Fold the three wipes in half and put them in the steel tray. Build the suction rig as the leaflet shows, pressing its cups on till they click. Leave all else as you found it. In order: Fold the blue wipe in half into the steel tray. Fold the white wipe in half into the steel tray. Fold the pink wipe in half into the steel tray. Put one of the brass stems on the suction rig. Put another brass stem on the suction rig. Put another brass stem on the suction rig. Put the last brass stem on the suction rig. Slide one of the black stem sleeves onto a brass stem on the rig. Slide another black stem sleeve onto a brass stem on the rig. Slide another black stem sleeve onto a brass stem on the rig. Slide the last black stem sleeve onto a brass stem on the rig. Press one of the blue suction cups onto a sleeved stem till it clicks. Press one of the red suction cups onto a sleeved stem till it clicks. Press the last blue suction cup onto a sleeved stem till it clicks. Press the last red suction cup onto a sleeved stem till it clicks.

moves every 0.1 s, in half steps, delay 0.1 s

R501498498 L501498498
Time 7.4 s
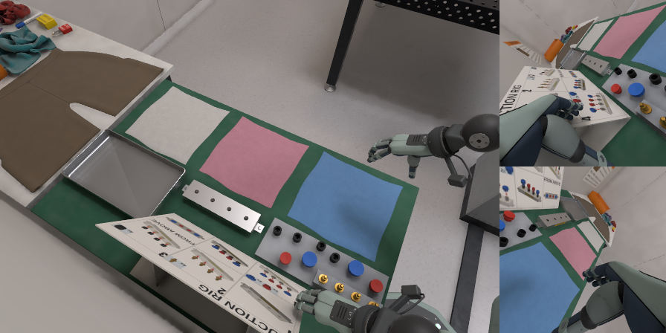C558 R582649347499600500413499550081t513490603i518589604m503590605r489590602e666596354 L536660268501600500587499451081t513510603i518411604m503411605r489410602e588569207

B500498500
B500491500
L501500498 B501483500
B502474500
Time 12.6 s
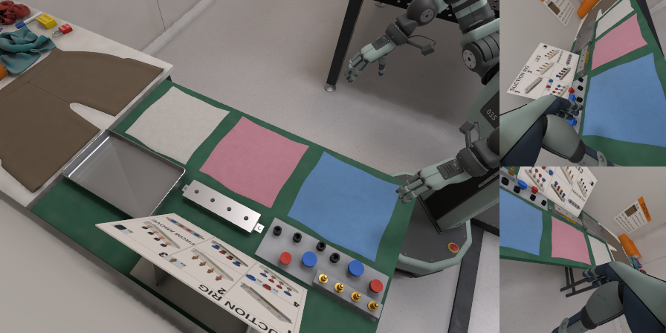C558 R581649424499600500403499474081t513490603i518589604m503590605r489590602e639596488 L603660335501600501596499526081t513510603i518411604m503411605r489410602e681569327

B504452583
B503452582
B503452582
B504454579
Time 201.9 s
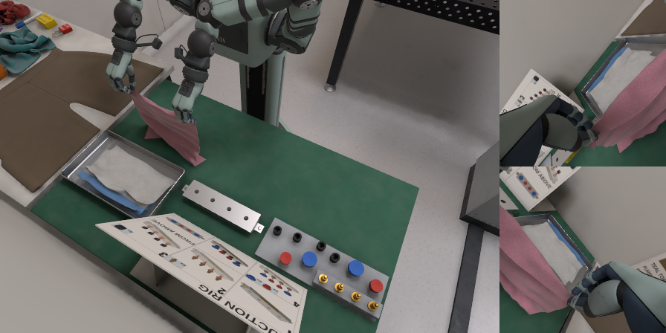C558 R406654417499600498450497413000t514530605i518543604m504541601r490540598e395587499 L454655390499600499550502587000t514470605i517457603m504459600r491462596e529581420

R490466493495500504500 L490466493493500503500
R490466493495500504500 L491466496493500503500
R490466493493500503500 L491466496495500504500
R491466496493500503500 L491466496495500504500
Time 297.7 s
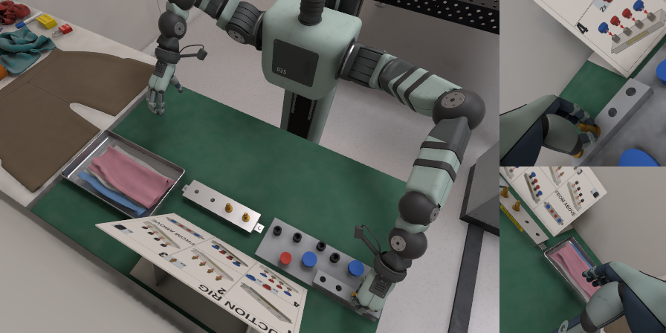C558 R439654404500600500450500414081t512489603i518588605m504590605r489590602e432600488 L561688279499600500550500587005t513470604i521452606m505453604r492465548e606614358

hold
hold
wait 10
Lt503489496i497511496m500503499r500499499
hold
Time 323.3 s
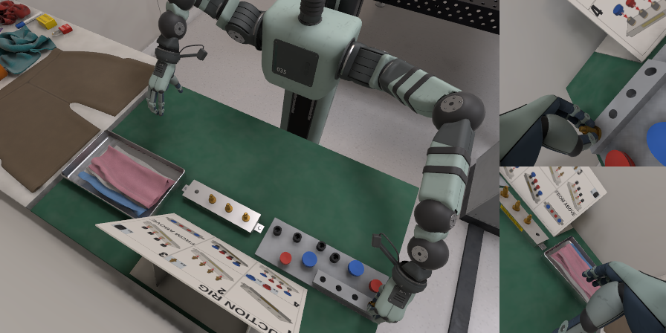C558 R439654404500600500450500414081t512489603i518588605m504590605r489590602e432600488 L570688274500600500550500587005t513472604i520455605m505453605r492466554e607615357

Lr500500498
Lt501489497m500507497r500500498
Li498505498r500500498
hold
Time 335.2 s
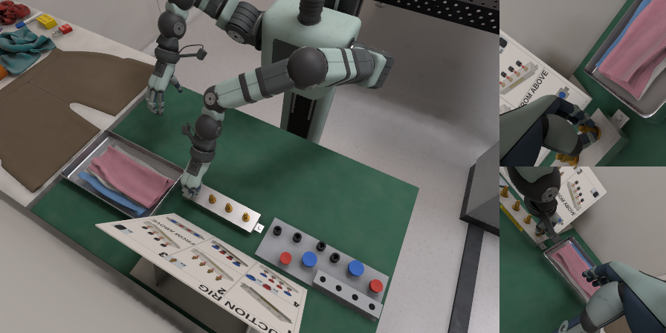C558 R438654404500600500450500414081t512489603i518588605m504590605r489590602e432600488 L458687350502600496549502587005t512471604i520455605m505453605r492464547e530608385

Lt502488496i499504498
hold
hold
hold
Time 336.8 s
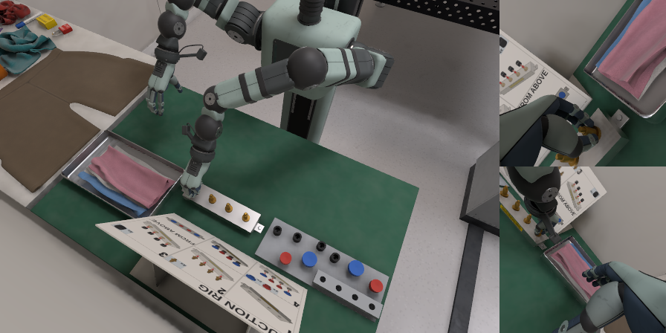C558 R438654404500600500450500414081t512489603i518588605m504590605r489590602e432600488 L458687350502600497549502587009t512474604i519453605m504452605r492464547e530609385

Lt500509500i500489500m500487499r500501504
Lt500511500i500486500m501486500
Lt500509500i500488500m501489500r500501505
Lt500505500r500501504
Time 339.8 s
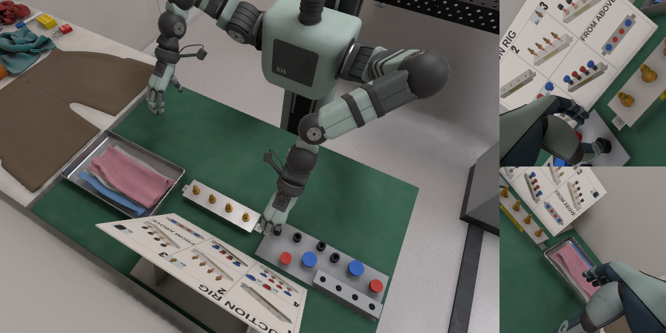C558 R439654404500600500450500414081t512489603i518588605m504590605r489590602e432600488 L513681323499600500550501587038t512486604i519435605m505435605r492466555e582596364

L513530494
L507518497
L504506501
hold
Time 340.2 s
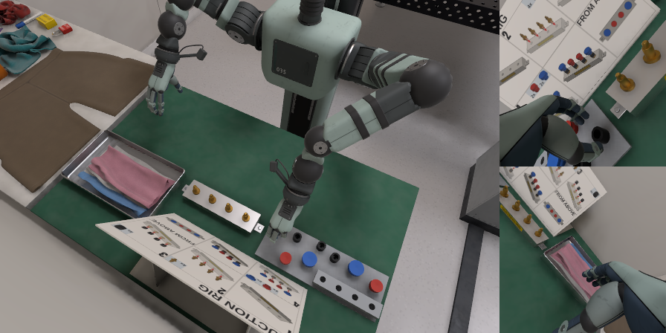C558 R438654404500600500450500414081t512489603i518588605m504590605r489590602e432600488 L516687321500600500550500587038t512486604i519435605m505435605r492466555e583599362

hold
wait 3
L503500499
hold
hold
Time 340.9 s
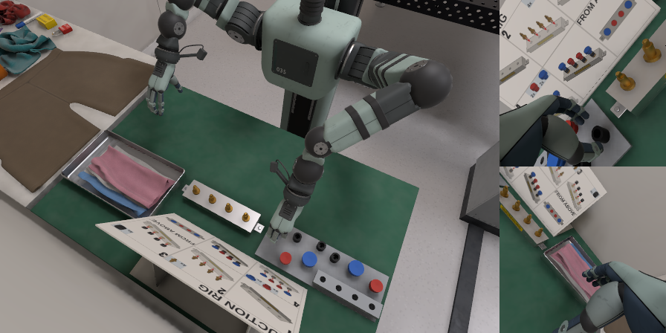C558 R439654404500600500450500414081t512489603i518588605m504590605r489590602e432600488 L516687321500600500550500587038t512486604i519435605m505435605r492466555e583599362

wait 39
Li500499500
L501502503
L501508503t501495500i500502500m500502500
L501514503501498498500t500499500i500501500m500501500
L502518504t500498500
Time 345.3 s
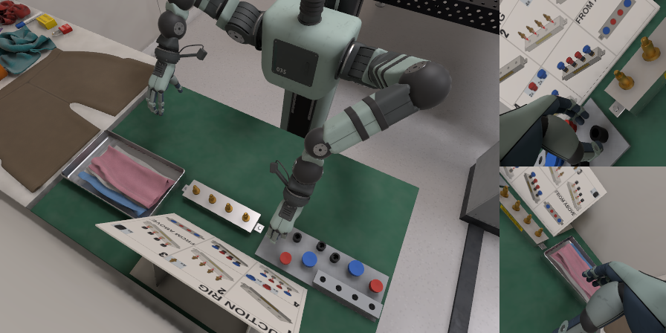C558 R439654404500600500450500414081t512489603i518588605m504590605r489590602e432600488 L516689321500600500550500587036t512484604i519436605m505436605r492466555e583600362

L502518504t501492499i500504500m500504499r500500498
L502516501t500500501i501500500m500501500r500501500
L502512501t501494499i500503500m500503499r500500499
L502508501t500504501i500499501m500499501r500500501
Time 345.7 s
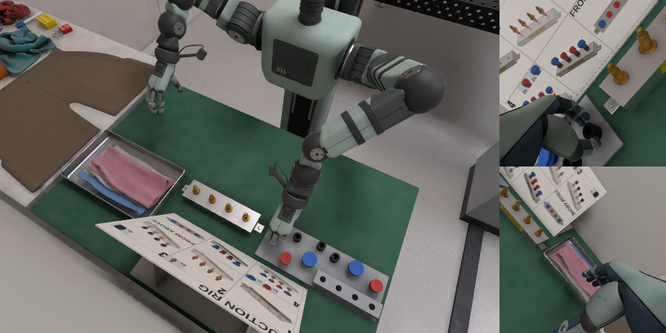C558 R439654404500600500450500414081t512489603i518588605m504590605r489590602e432600488 L516693322500600500549499587030t513480604i520438605m505438605r492466555e581601361

Lt500503500
L502500501i500499500
hold
hold
hold
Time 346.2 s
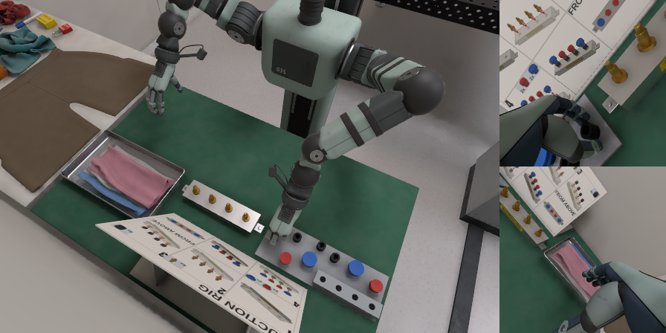C558 R439654404500600500450500414081t512489603i518588605m504590605r489590602e432600488 L516693322500600500549499587034t513484604i520437605m505438605r492466555e581602360

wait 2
Lt500496500i500503500m500504500
Lt500495500i500504500m500505500
Lt500495500i500504500m500505500
Lt500496500i500504500m500506500
Lt500496500i500504500m500505500
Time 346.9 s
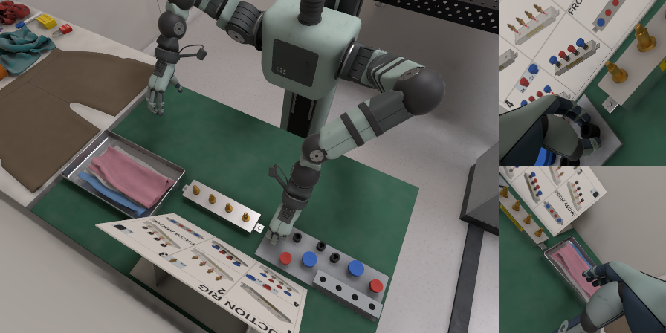C558 R439654404500600500450500414081t512489603i518588605m504590605r489590602e432600488 L516693322500600500549499587025t513479604i520441605m505442605r492466555e581602360

Lt500496500i500504500m500506500
Lt500496500i500504500m500506500
Lt500501500i500504500m500501499
Li500505500m500500499
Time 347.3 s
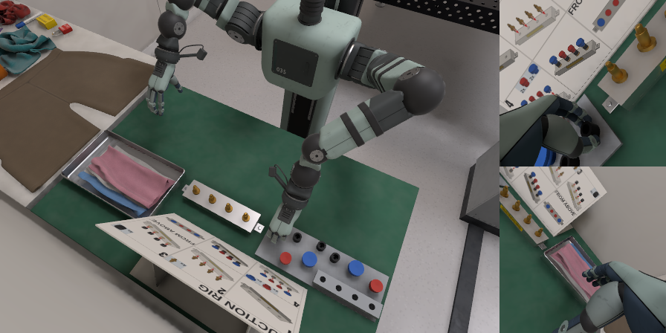C558 R439654404500600500450500414081t512489603i518588605m504590605r489590602e432600488 L516693322500600500549500587018t513477605i520445605m505447606r492466555e581602360

Lt500496499i500501500m500503499
Lt501488497i500502499m500507498r500500499
Lt501484496i499503498m500508497r500500497
Lt501486496i499504498m500507497
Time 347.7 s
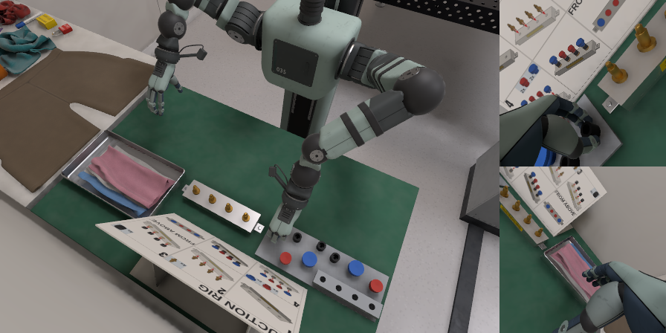C558 R439654404500600500450500414081t512489603i518588605m504590605r489590602e432600488 L516693322500600500549499587016t513476604i520447605m505449605r492466555e581602360

Lt501488497i499505499
Li499505499r500500498
Lr500500498
hold
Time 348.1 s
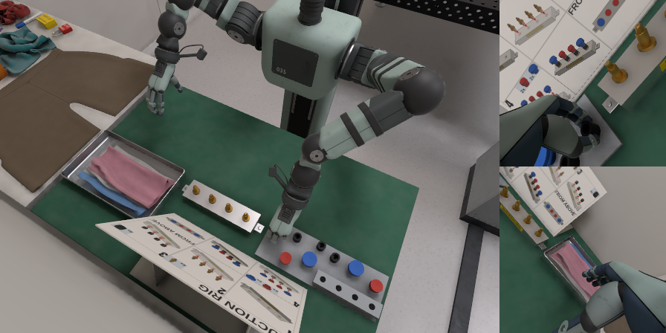C558 R439654404500600500450500414081t512489603i518588605m504590605r489590602e432600488 L516693322500600500549499587015t513476604i520447605m506449605r492466551e581602360

Lt500487496i499506498m499507497r500500498
Lr500500498
Lt501486496m499508497
Lr500499498
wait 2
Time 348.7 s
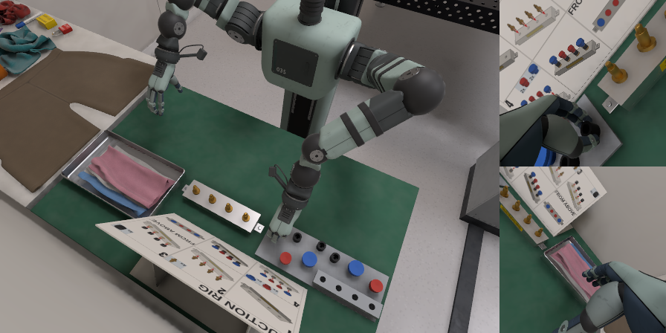C558 R438654404500600500450500414081t512489603i518588605m504590605r489590602e432600488 L516693322500600500549499587015t513475604i519447605m505449605r492466549e581602360

hold
Lr500499499
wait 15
Lt500486496
hold
hold
L502488501499502502500
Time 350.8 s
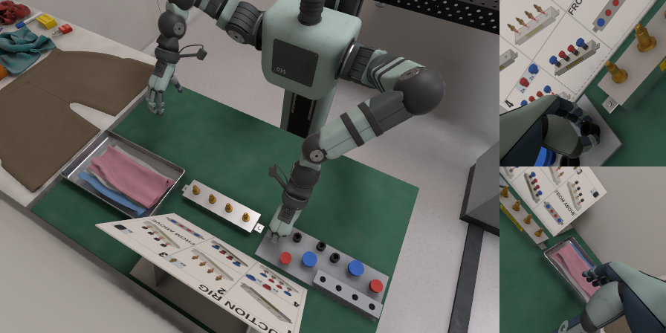C558 R439654404500600500450500414081t512489603i518588605m504590605r489590602e432600488 L516693322500600500549499587015t513475604i519447605m505449605r492464547e581602360

L501476503
L497462505
L488454507
L476456511
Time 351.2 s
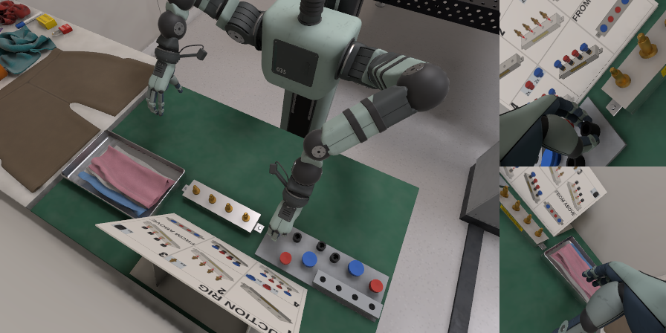C558 R439654404500600500450500414081t512489603i518588605m504590605r489590602e432600488 L516689322500600500550500587015t513475604i519447605m505449605r492464547e582599362

L467460514
L461466515
L460470517
L456478519e464498508
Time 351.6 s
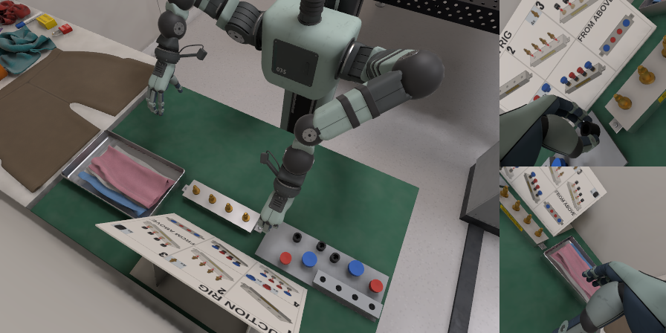C558 R438654404500600500450500414081t512489603i518588605m504590605r489590602e432600488 L509680324500600500550500587015t513475604i519447605m505449605r492464547e578595365

L456484519
L462494518
L467502517
L474506514
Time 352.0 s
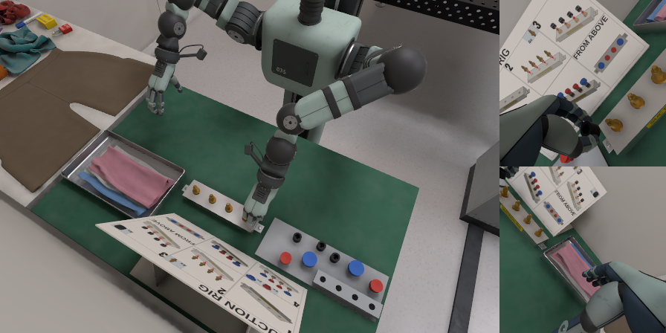C558 R438654404500600500450500414081t512489603i518588605m504590605r489590602e432600488 L500677328500600500550500587015t513475604i519447605m505449605r492464547e570594367

L483506511
L494502506
hold
L502498501
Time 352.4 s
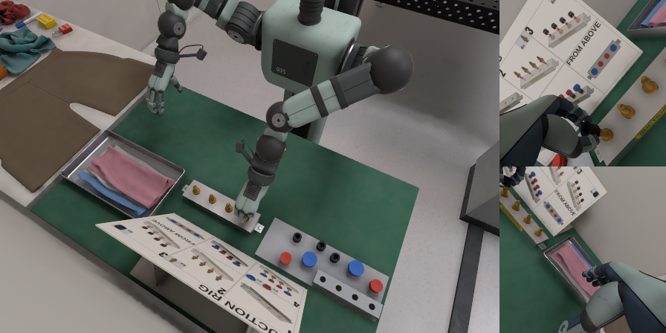C558 R438654404500600500450500414081t512489603i518588605m504590605r489590602e432600488 L495678330500600500550500587015t513475604i519447605m505449605r492464547e566595368

Lm500509496
hold
hold
hold
hold
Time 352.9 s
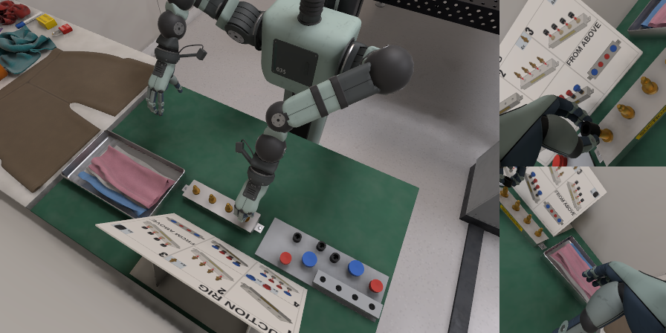C558 R438654404500600500450500414081t512489603i518588605m504590605r489590602e432600488 L495678330500600500550500587015t513476604i519447605m506449605r492464547e565595368

hold
Lt501485496
hold
hold
Lt501484495m499510495
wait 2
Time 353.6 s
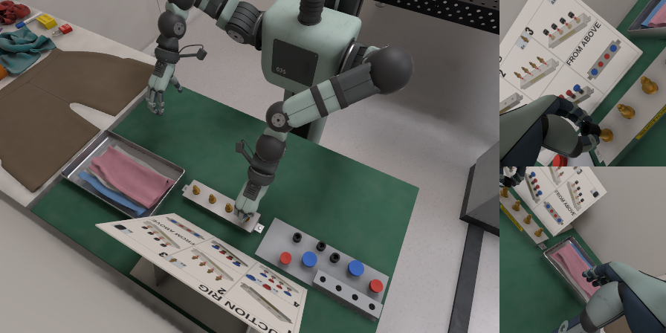C558 R438654404500600500450500414081t512489603i518588605m504590605r489590602e432600488 L495678330500600500550500587015t513475605i519447605m505449605r492464547e565595368

Li500506498
hold
hold
hold
hold
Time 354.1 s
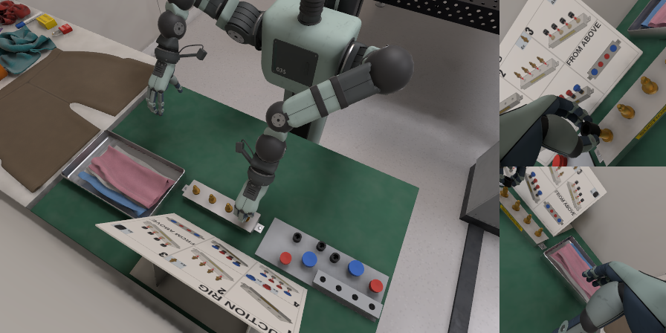C558 R438654404500600500450500414081t512489603i518588605m504590605r489590602e432600488 L495678330500600500550500587015t513475605i520447605m505449605r492464547e565595368

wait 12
L503500499
L503502499499500497500
L501504498
L500506500501500496500
L502508501
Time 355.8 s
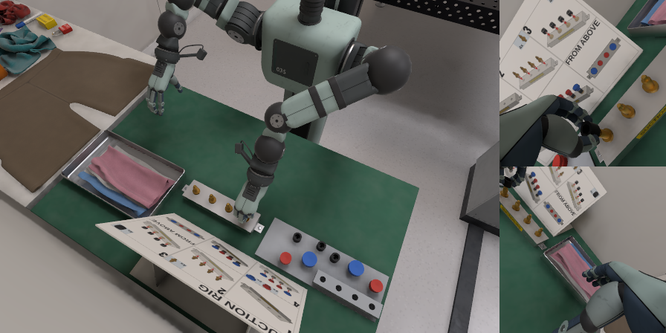C558 R438654404500600500450500414081t512489603i518588605m504590605r489590602e432600488 L495679330502600500550500587015t513475605i520447605m505449605r492464547e564595368

L502510501t502483494
L503510499
L503508499
L502508501t501489497i499504499m500508496
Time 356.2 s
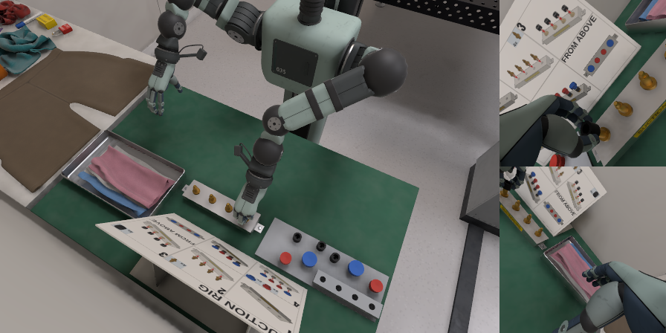C558 R438654404500600500450500414081t512489603i518588605m504590605r489590602e432600488 L495682329503600500550499587014t513475604i520447605m505449605r492464547e563597368

L502508501
L502508501t500489497
L502510501m500507497
L504510501
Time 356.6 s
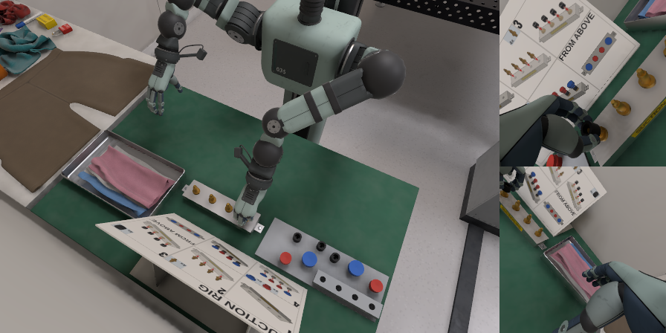C558 R438654404500600500450500414081t512489603i518588605m504590605r489590602e432600488 L495683330503600500550499587015t514476605i520447605m505450605r492464547e562597367

L504508501
L502508501
L502510501t500487496i499505499m499508496
L503508499
